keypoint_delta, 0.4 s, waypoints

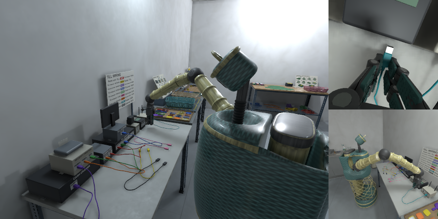R -116 617 1480, 0 100 0, 30 0 95, 14. Base. Camera 1474, 1 31 95, 100 -2 0

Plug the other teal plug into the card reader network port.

R495509501504500515495500489 B500500500
